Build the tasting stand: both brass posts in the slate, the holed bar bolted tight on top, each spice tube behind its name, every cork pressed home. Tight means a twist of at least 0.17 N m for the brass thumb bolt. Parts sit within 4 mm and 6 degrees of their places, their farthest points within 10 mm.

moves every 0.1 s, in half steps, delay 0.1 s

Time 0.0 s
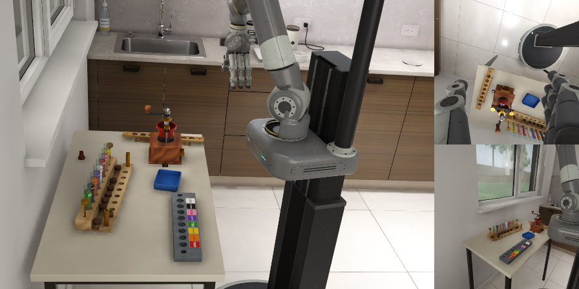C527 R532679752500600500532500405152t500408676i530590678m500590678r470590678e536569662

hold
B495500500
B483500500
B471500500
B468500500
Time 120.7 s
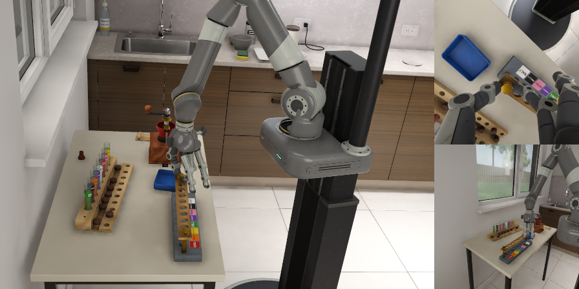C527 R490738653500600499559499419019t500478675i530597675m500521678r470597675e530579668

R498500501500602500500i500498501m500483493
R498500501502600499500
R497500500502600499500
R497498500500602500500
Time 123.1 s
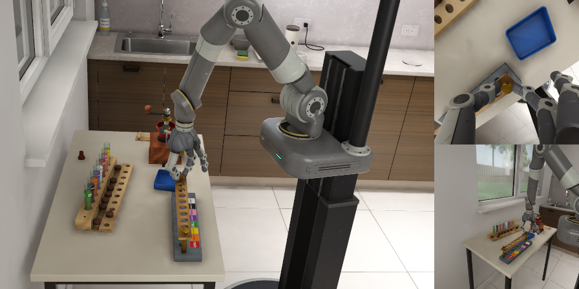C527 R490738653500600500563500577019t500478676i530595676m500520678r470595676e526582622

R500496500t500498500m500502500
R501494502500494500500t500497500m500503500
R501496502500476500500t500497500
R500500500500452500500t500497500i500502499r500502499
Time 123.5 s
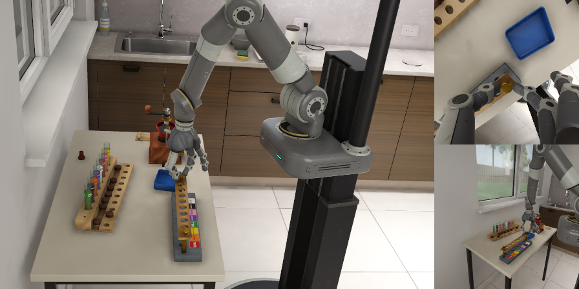C527 R490737653500600500560500580025t500475676i530595676m500523678r470595676e526582621

R499500498500426500500
R500500500500406500500i500513493m500501500r500513494
R501500502500398500500i500517491r500516491
R500498500500398500500i500516490m500501500r500519488
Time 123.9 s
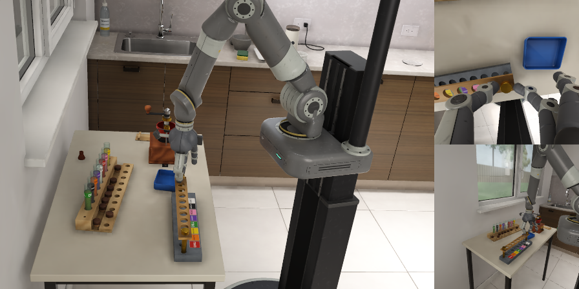C527 R490737653500600501503499600029t500473676i530602672m500524678r470603672e527580627

R500498500500398500500i500516489r500515490
R500500500499396498500i500512490r500511492
R500500500499396498500i500509493r500507495
R500500500500398500500
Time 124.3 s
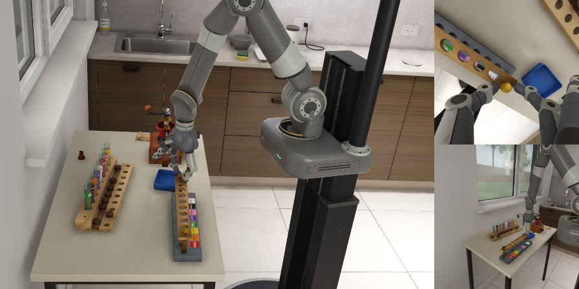C527 R490737653500600500423500564029t500472676i530621660m500525678r470622660e527577639

R503500500500398500500i500505496r500503497
R501500502500398500500i500502498
R498500501500398500500
R500500500500398500500
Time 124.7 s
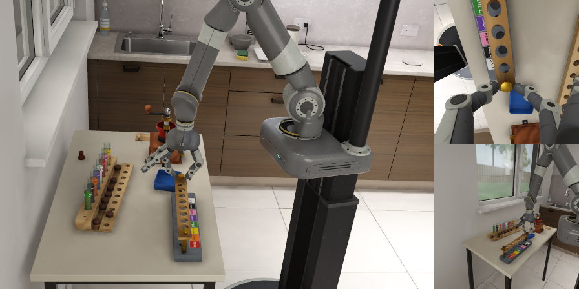C527 R490737654500600500400500500029t500472676i530624657m500525678r470624657e528577645

R500500500500398500500
R500500500500398500500
R500500500500398500500
R500500500500398500500
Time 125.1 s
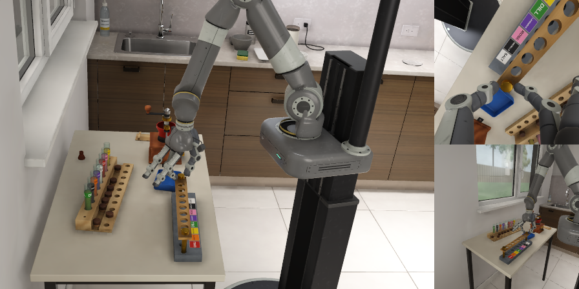C527 R490737653499600500438500422029t500472676i530624657m500525678r470625657e529577654

R500500500500398500500
R500500500500398500500
R500500500502398499500
R500500500502398499500
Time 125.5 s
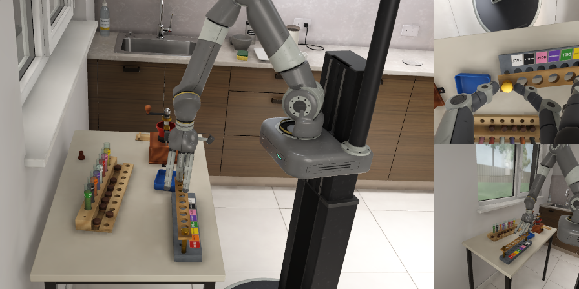C527 R490737653500600500503500400029t500472676i530624657m500525678r470625657e529577660

R500500500500398500500
R501500502500398500500
R501500502500398500500
R500500500499398498500
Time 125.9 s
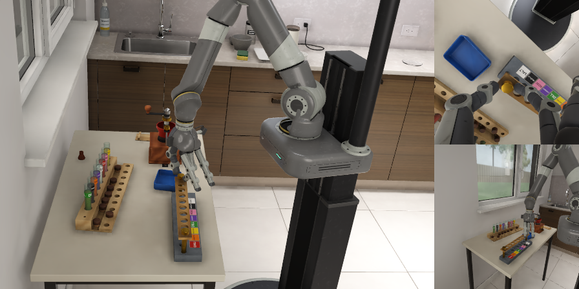C527 R490737654500600500574500432029t500472676i530624657m500525678r470625657e530579668

R500500500499406498500
R500500500500418500500t500505500m500495500
R499502498500438500500t500506500
R500506497500458500500t500506500m500495500
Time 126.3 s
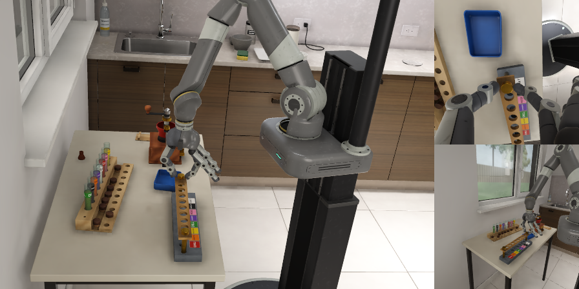C527 R490737654501600500600499494025t500474676i530624657m500523678r470625657e531581676

R500504500500480500500t500506500m500499500
R500502500500494500500t500504498i500499501m500493497r500498501
Rt500507497i500494505m500486495r500493506
Rt500510495i500493506m500481492r500493506
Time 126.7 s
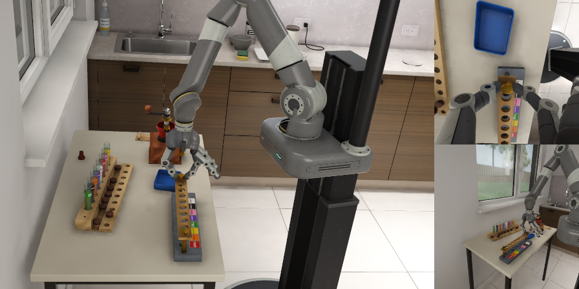C527 R490738653501600500600499508020t500478676i530624658m500521678r470623658e531582677

Ri500492506m500482493r500492506
Rt500511496i500492506m500482493r500492506
R500498500500504500500i500492506m500482494r500492505
R500498500500522500500i500492505r500492505
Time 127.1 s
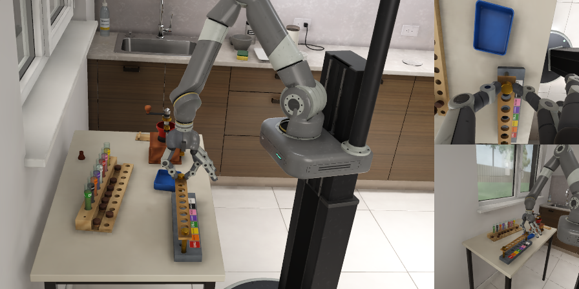C527 R490738653501600500600499508019t500478675i530614666m500520678r470613666e530582677

R500500500500544500500i500492505r500492505
R500500500500572500500i500492505r500492505
R500498500501592502500i500492505r500492505
R500498500501600502500i500493504r500491504
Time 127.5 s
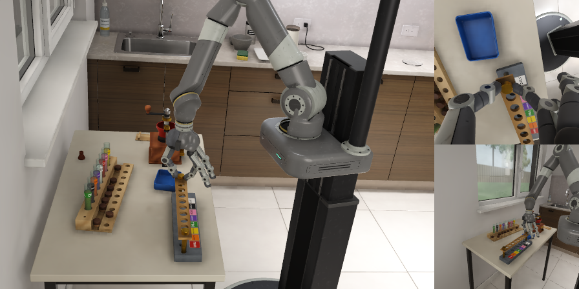C527 R490738653501600500594499466019t500478675i530604672m500520678r470603672e530581674

R498500501500602500500
R498500501500602500500r500495502
R498498501500602500500
R498498501500602500500i500498501
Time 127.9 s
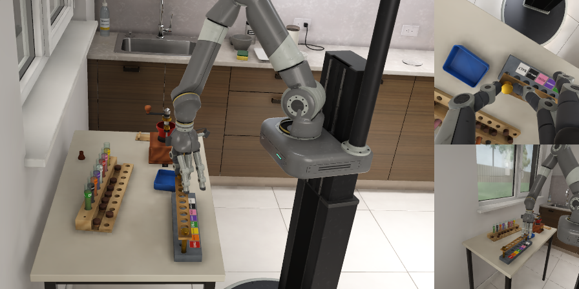C527 R490738653500600500533499406019t500479675i530599675m500520678r470595676e529579665

R498500501500600500500
R498498501501600502500
R498498501501600502500
R498500501500600500500e497496459
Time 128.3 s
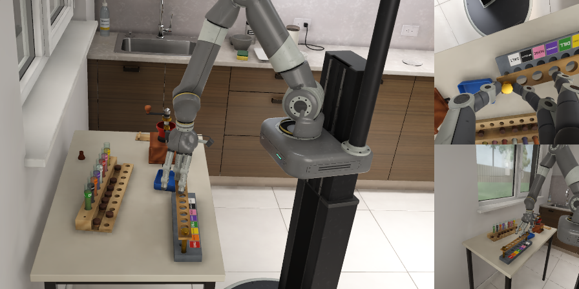C527 R491738653500600500466500406019t500478676i530597676m500520678r470595676e529578659

R497498503500602500500
R497498503500602500500
R497500503500602500500
R497500503500602500500
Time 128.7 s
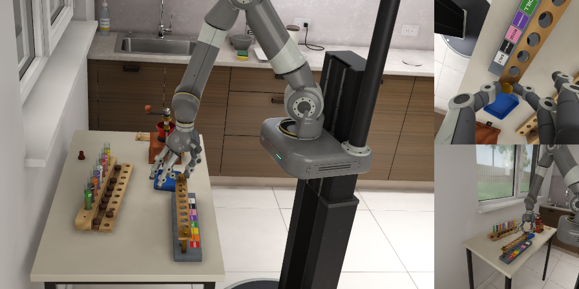C527 R490738653500600500409500458019t500478676i530597676m500520678r470595676e528577651

R497498503500600500500
R500498503500600500500
R500500503500602500500
R500500503502602499500
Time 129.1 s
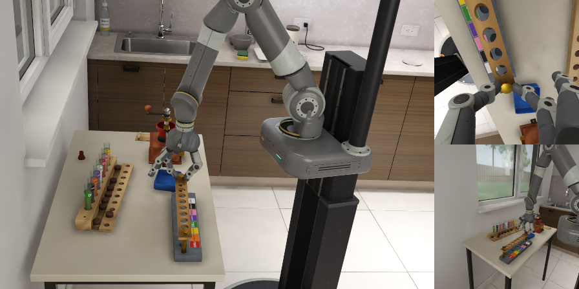C527 R490738653499600500406500534019t500478676i530597676m500520678r470594676e527577644

R500500503502600499500
R500500503500600500500
R500500503500602500500
R501498502500602500500
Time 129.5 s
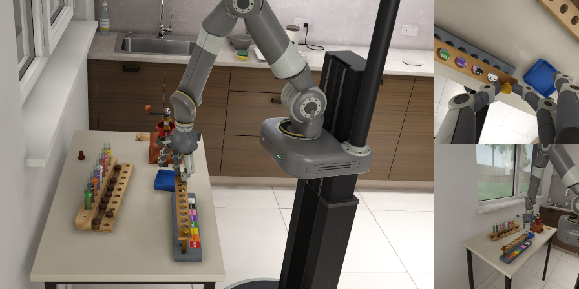C527 R490738653500600500457500590019t500477676i530597676m500519678r470594676e526579635

R501498502500600500500
R501500502500600500500
R500498500502598499500
R500498500502580499500
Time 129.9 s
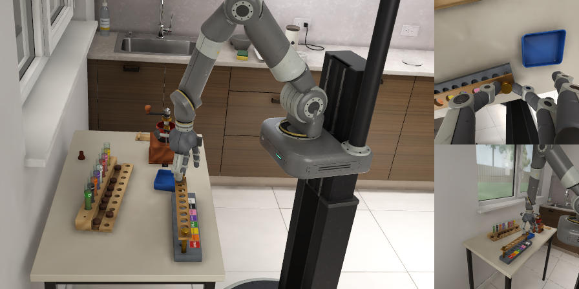C527 R490738653500600500533500594019t500477676i530597676m500519678r470594676e526581626

R500498500501556502500t500509497m500487495
R500500500501526502500t500503499m500495498
R500498500500504500500t500499500m500501500
R500496500t500497500m500502500
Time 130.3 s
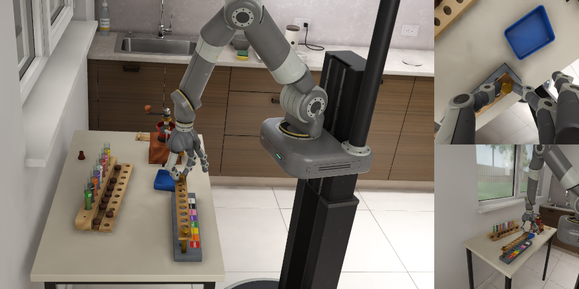C527 R490738653500600500563500577021t500477676i530597676m500521678r470594676e526583620

R501494502500494500500t500496500m500502500
R501496502500476500500t500496500m500503500
R500500500500454500500i500506497m500503500r500507497
R500500500500426500500i500516491r500518490
